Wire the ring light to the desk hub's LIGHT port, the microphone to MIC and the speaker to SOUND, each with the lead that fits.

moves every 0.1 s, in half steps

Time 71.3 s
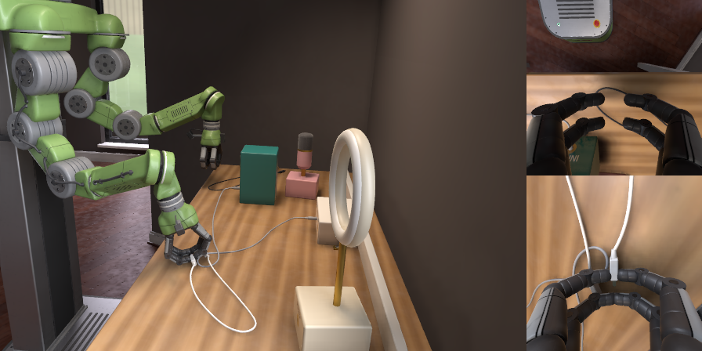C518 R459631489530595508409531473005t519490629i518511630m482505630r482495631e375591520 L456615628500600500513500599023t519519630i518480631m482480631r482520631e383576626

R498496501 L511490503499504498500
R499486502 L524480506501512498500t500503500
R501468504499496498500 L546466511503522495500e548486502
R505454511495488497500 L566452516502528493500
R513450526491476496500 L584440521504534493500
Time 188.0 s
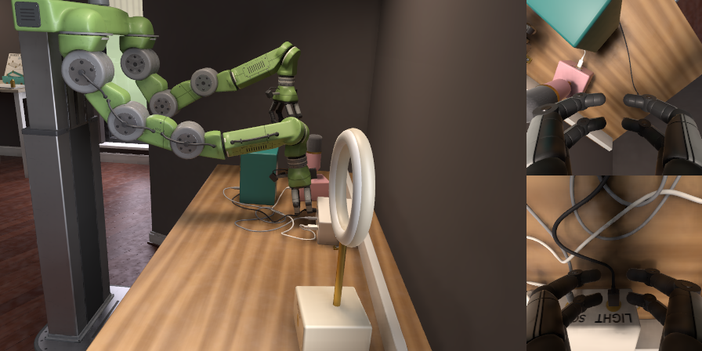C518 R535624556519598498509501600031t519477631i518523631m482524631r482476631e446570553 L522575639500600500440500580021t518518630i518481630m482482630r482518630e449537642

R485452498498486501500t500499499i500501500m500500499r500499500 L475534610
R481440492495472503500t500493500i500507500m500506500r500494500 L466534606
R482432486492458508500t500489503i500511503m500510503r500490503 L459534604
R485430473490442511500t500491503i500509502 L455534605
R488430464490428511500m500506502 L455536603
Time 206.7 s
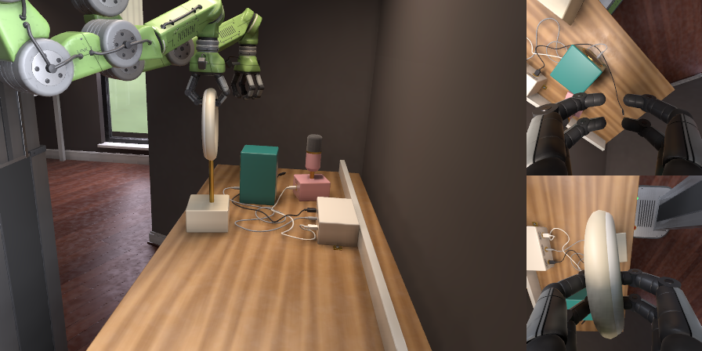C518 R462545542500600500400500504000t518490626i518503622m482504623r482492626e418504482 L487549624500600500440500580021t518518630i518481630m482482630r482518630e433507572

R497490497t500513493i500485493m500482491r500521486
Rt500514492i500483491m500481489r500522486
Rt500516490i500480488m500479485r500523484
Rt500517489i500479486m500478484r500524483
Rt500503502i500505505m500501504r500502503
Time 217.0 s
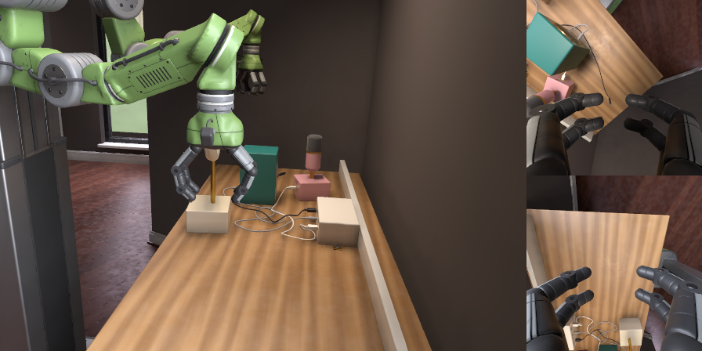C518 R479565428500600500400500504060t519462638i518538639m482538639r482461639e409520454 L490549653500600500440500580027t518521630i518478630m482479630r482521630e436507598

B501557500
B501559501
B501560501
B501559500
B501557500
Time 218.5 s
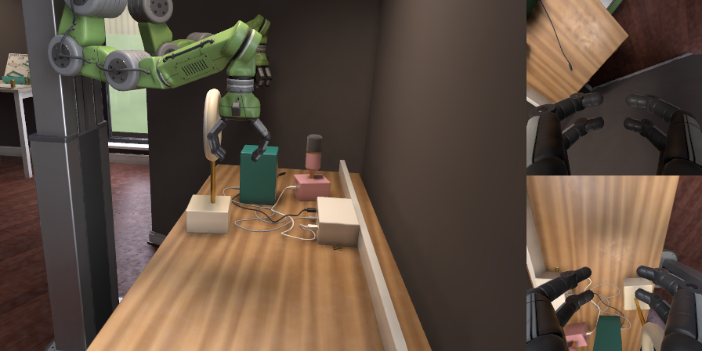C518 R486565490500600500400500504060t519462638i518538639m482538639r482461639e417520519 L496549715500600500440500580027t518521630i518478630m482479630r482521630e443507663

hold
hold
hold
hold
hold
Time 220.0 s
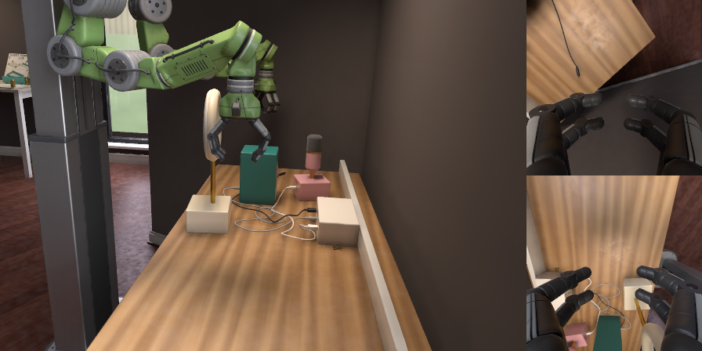C518 R486565490500600500400500504060t519462638i518538639m482538639r482461639e417520519 L506576697499600500435500576027t518521630i518478630m482479630r482521630e443524654

L530596434502492499500
L530596434499492498500
L530594434499494498500
L531594436499494498500
L531594436501492496500
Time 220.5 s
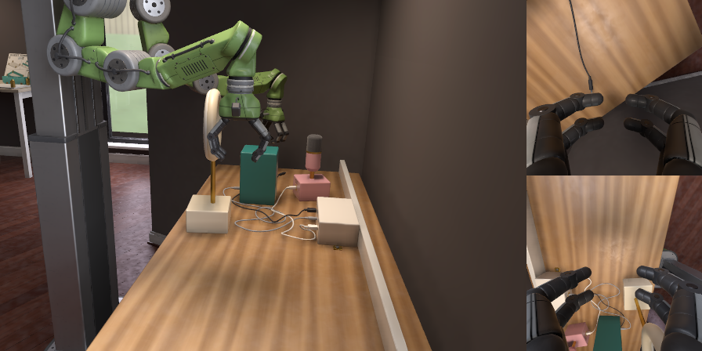C518 R486565490500600500400500504060t519462638i518538639m482538639r482461639e417520519 L514603680499600500430499572027t518521630i518478630m482479630r482521630e445536647

L531592436501494496500
Re506510498 L527582443499494498500e520510482
L523568453499494498500
L516548467
L509530479
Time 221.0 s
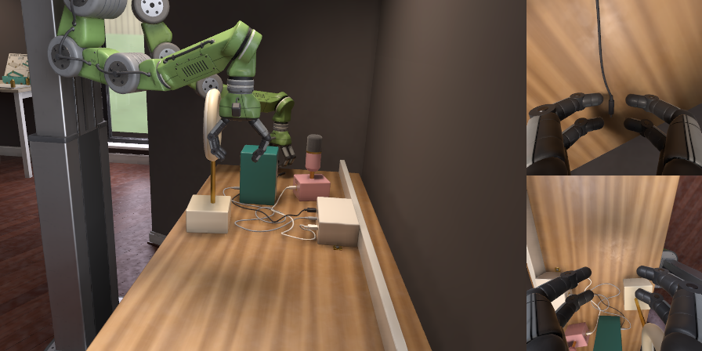C518 R486565490500600500400500504060t519462638i518538639m482538639r482461639e417521519 L521622667499600500427499568027t518521630i518478630m482479630r482521630e450540642

L504512491
hold
hold
hold
hold
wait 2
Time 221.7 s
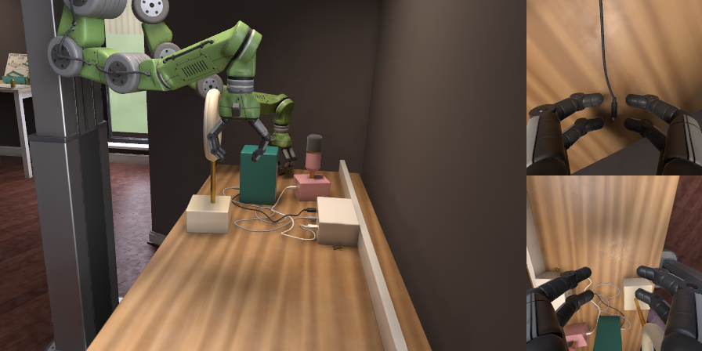C518 R486565490500600500400500504060t519462638i518538639m482538639r482461639e417521518 L521623666500600500427500568027t518521630i518478630m482479630r482521630e451540642

R499498502 L499500502
hold
L498498501
R498500499
hold
L498504499e509484502
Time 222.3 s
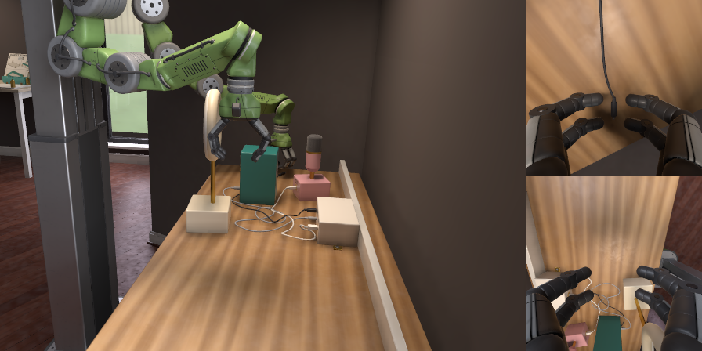C518 R486565490500600500400500504060t519462638i518538639m482538639r482461639e417521519 L521623667500600500427500568027t518521630i518478630m482479630r482521630e451540642

L498512499
L498522501
L498532501
L498532501
L498526501
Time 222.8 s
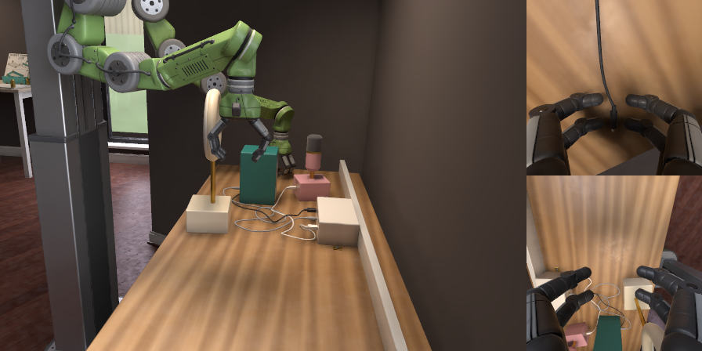C518 R486565490500600500400500504060t519462638i518538639m482538639r482461639e417521519 L521631667499600500427500568027t518521630i518478630m482479630r482521630e454538643

L498518501t500493500i500505500m500505500r500495500
L498510499
L498504499i500505500
Li500505500m500505500r500495500
Lt500499500i500505500
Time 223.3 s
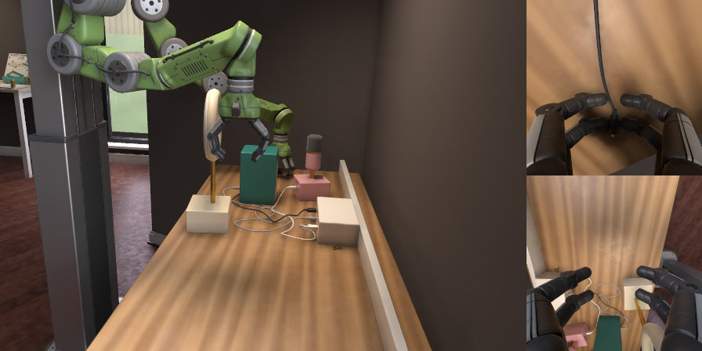C518 R486565490500600500400500504060t519462638i518538639m482538639r482461639e417521519 L521633667500600500427500568014t518514630i518484630m482485630r482515630e455538644

Lt500498500m500504500r500496500
Lt500498500i500504500m500504500r500496500
Lt500497501i500504501m500504501r500496501
Lt500497501i500504501m500504501r500499501
Lt500496500i500505500m500499500r500501500
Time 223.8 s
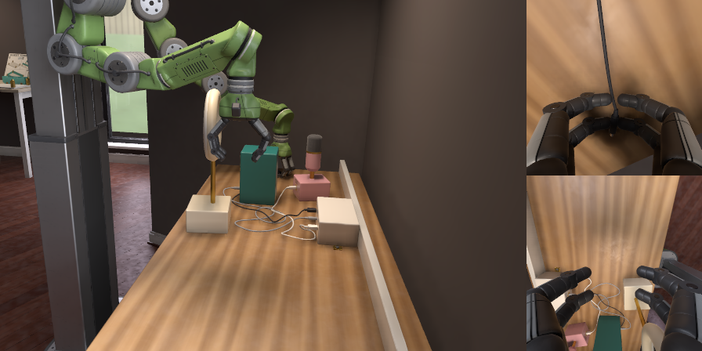C518 R486565490500600500400500504060t519462638i518538639m482538639r482461639e417521519 L522633667500600500427500568005t518511631i518490631m482489631r482512631e455538644

L496504499t500496500i500505500
Lt500496500i500505500
Lt500496500i500505500
Lt500496500i500505500
Lt500501499i500501499
Lt500493495i500512492m500511494r500489494
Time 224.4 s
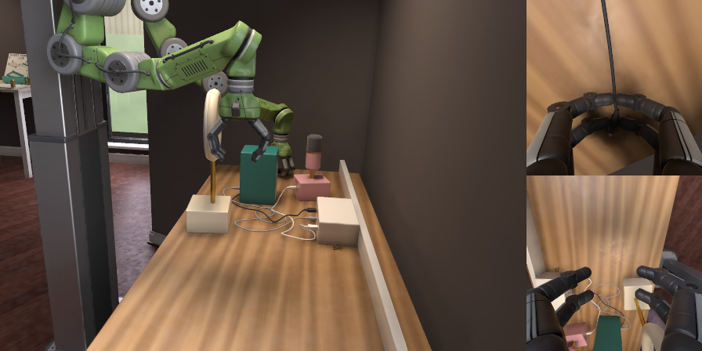C518 R486565490500600500400500504060t519462638i518538639m482538639r482461639e417521519 L522632667500600500427500568000t518508631i518493631m482487630r482513630e455537644

Lt500486489i500522483m500521486r500479486
Lt500481486i500528477m500527480r500473480
hold
hold
hold
hold
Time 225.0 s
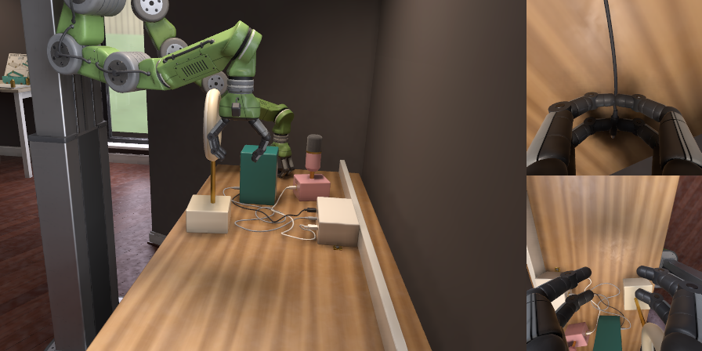C518 R486565490500600500400500504060t519462638i518538639m482538639r482461639e417521519 L521633667500600500427500568000t518507630i518494630m482490628r482510629e455538644

hold
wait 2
Rt500502498i500497496m500497496r500504496 L498494499e506480500
Rt500509492i500491492m500491492r500509492 L498484499e500484500
Rt500511492i500488492m500489492r500512492 L498464501m500525482
Ri500489495m500490495r500511495 L496448499t500482485
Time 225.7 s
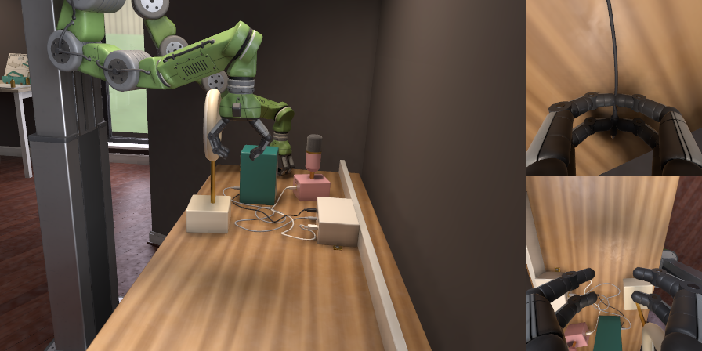C518 R486565490500600500400500504044t519470632i518530632m482530632r482470632e417520519 L521629667500600500427500568000t518507630i518494630m482491628r482510629e454536643

Rt500504498i500491498m500491498r500509498 L498436499
Rt500502500i500489500m500489500r500512500 L498434499
Rt500503500i500495500m500490500r500507500 L498446501
Rt500504500i500495500m500495500 L500464500
Rt500507500i500496500m500496500r500503500 L500480500
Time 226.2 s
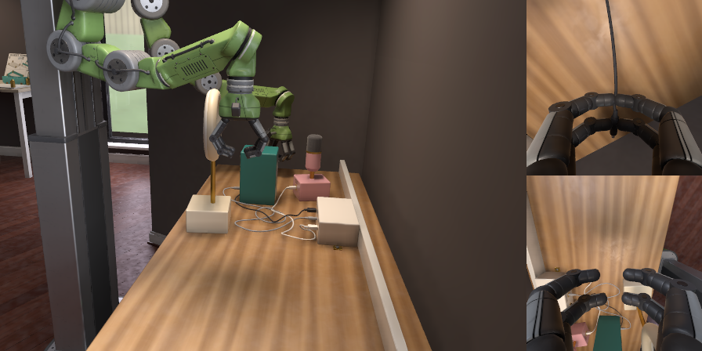C518 R486565490500600500400500504027t519476630i518519631m482517631r482482630e417520519 L521615667500600500427500568000t518507630i518494630m482491629r482511629e450536642

Rt500505500r500503500
Rt500504500
Rt500504500
Rt499500500i500499500
Rt500502499i500495498m500495498r500505498
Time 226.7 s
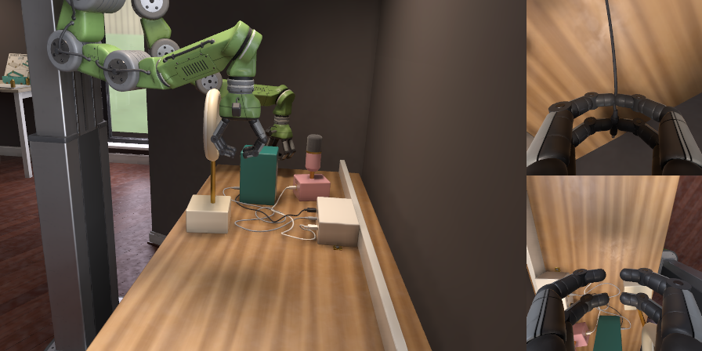C518 R486565490500600500400500504017t519483630i518515631m482515631r482485630e417520519 L521614667500600500427500568000t518507630i518494630m482491629r482511629e450536642

Rt500502500i500499500m500500499r500500501
Rt500503499i500497498m500497498r500503498 B499499500
Rt500502501i500502501m500502501r500498501 B493494500
Rm500502501 B484486500
B475478500
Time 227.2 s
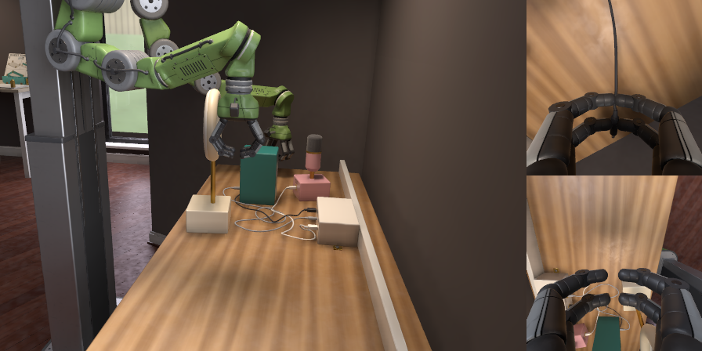C518 R484565489500600500400500503013t518485631i518514630m482514630r482486630e413520516 L519616665499600500427500568000t518507630i518494630m482491629r482511629e446536639

B467471499
Ri500501500 B460465499
B455461500
B452458500
B452458499
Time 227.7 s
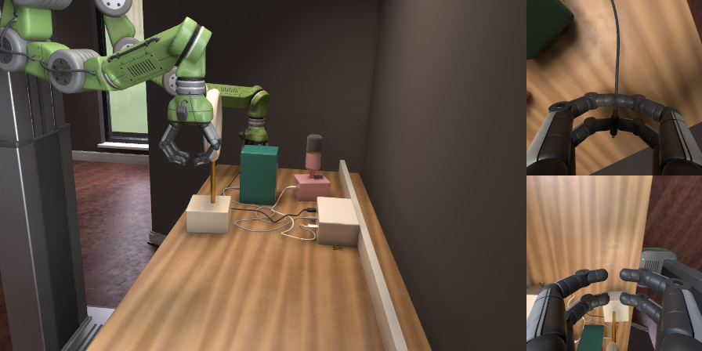C518 R458565470500600500400500504014t519485631i518515631m482515630r482486631e389520499 L494614647500600500427500569000t518507630i518494630m482491629r482511629e422536622

B454460499
B457462499
B462466500
B468472500
B475479500
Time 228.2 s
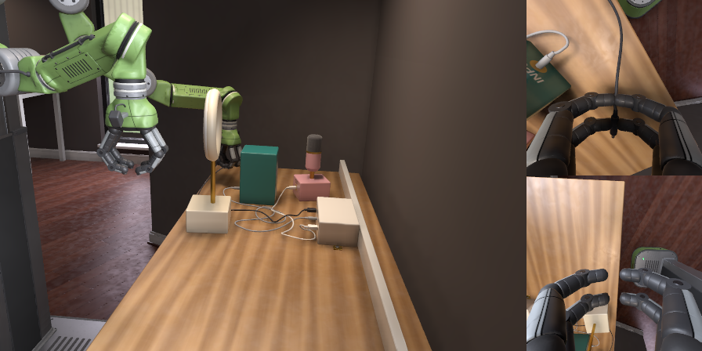C518 R434565452500600501400500504014t519485631i518515631m482515630r482486631e365520482 L470614629500600500427500569000t518507630i518494630m482491629r482511629e399535605

B484486499
hold
hold
hold
hold
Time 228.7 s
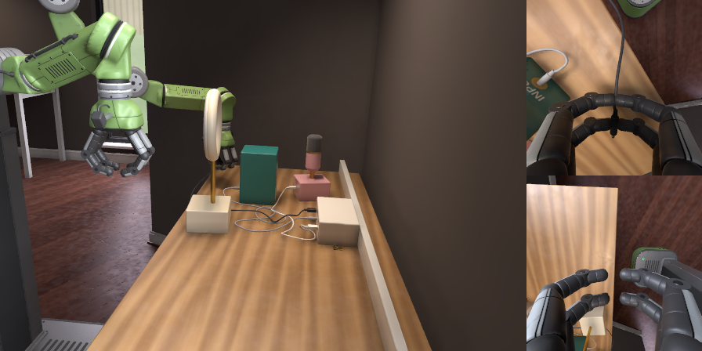C518 R430565450500600500400500504014t519485631i518515631m482515630r482486631e361520479 L466615626500600500427500569000t518507630i518494630m482491629r482511629e395535602

hold
hold
hold
hold
hold
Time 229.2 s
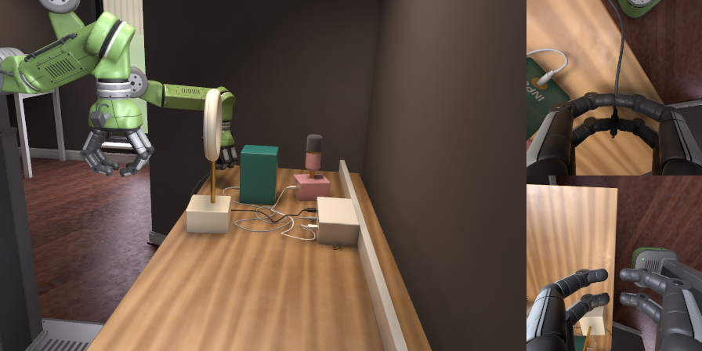C518 R430565449500600500400500504014t519485631i518515631m482515630r482486631e361520479 L466614626500600500427500569000t518507630i518494630m482491629r482511629e394536602

hold
hold
hold
hold
hold
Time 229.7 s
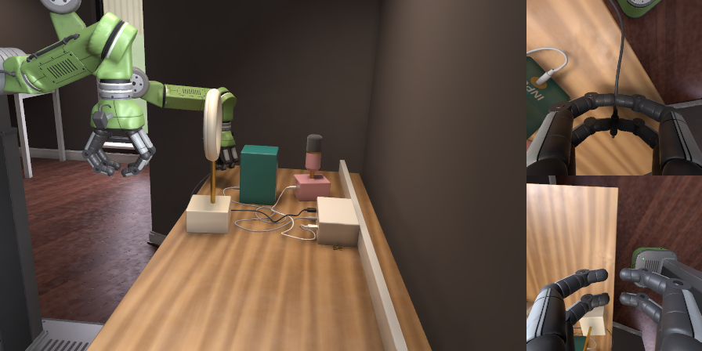C518 R430565450500600500400500504014t519485631i518515631m482515630r482486631e361520479 L466614626500600500427500569000t518507630i518494630m482491629r482511629e394536602

hold
hold
hold
R500490506 L487498491500504500500
R502478514502500499500 L472498480500508500500
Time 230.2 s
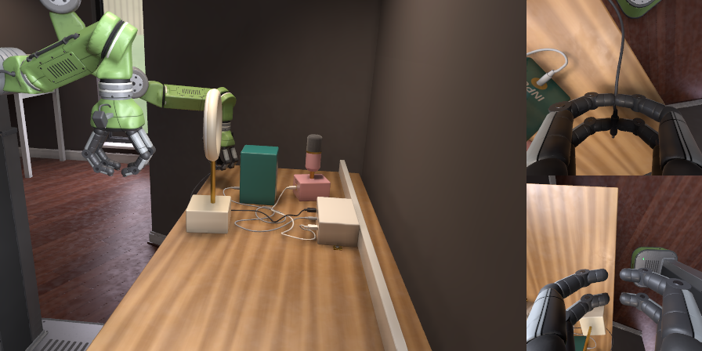C518 R430565450500600500400500504014t519485631i518515631m482515630r482486631e361520479 L466614626500600500428500569000t518507630i518494630m482491629r482511629e393536601

R508466531503502497500e511500503 L453500463500512500500
R518460551505502497500e518508506 L435502449500518500500
R528456573507502496500 L419504434500524500500
R535454592507504496500 L412506424500528500500
R535456602509504496500 L413508413500528500500
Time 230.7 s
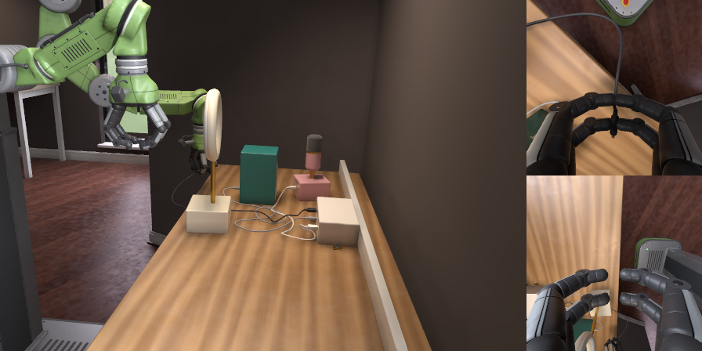C518 R437553466503600504400503507014t519485631i518515631m482515630r482486631e365518481 L447615610500600501442500582000t518507630i518494630m482491629r482511629e373543592

R536458604509502496500 L422506409498528501500
R538456606509502494500 L433506402499530502500
R538456606509504494500 L444506397499530502500
R538458604509504496500 L453506392498528501500
R538458604509504496500 L462506388498528501500
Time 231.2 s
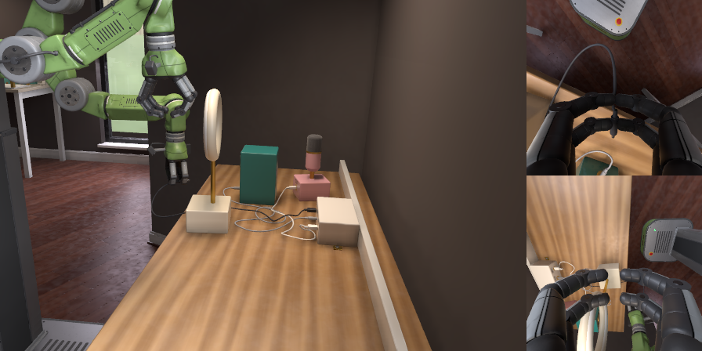C518 R447542495507599511401506510014t519485631i518515631m482515630r482486631e373513488 L430617584500600501466499594000t518507630i518495630m482491629r482511629e354545586

R538458606509502494500 L474506385498530501500
R538458606509502494500e544480534 L486506384498530501500r500474481
R538456604509504496500e543472536 L497506385498528501500
R538456604509504496500e541468539 L505508391496526501500
R538458604511502493500e537462540 L513512408496522501500
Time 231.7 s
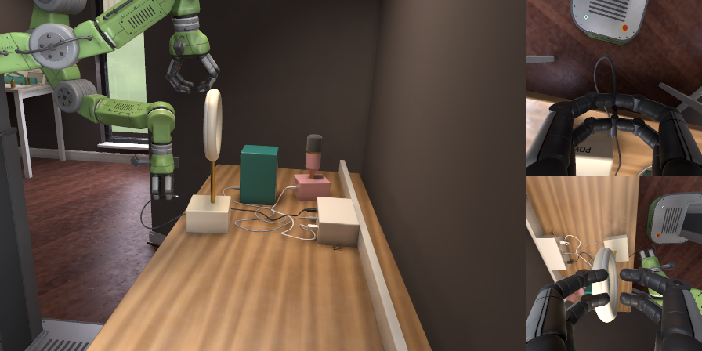C518 R458531524511598517401509513014t519485631i518515631m482515630r482486631e385506498 L428619553500600501492499600000t518507630i518495630m482491629r482510629e357546583

R536460598511502493500e535464538 L519516431498516501500
R531472587509504494500e532478537 L522522459498510501500e523502486
R525488572507504494500 L524522479t501481485e531498484
R517508547 L519516493
R509524527503500497500 L512510497m500525481
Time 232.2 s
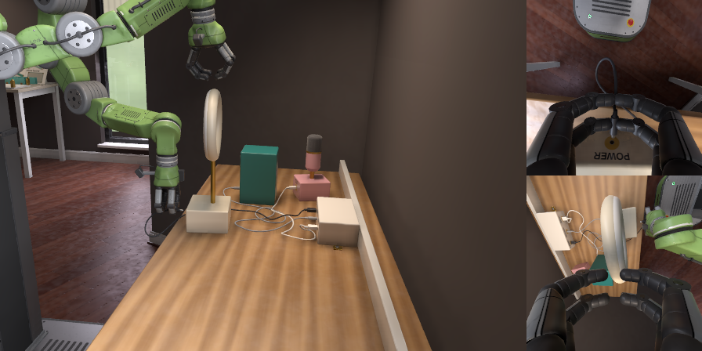C518 R466525545515596522402511516014t519485631i518515631m482515630r482486631e393501508 L433624543499600500500500600000t518506630i518495630m482491629r482510629e366546577

R503532510 Li500527477
R499530502 L499500498
R498526499 L498498501499502498500
R498520499
R498520499
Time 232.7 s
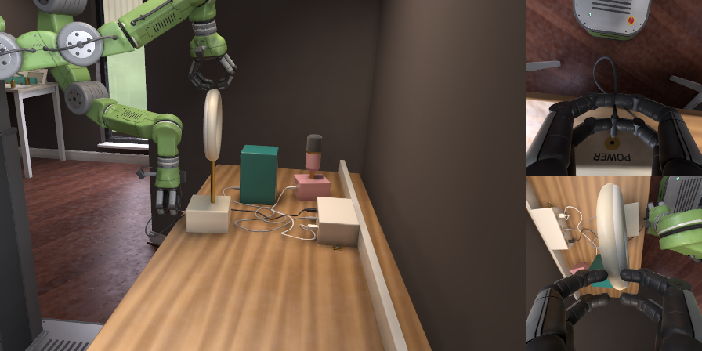C518 R467532548516596524402512516015t519485630i518515630m482515630r482486631e392506508 L434625543500600500501500600000t518506631i518495630m482491629r482510629e366546577

R499524498
R499524498i500500502
R499526498
Rt500501501i500499501m500498499r500503499
Rt500503500i500496500m500495498r500506498
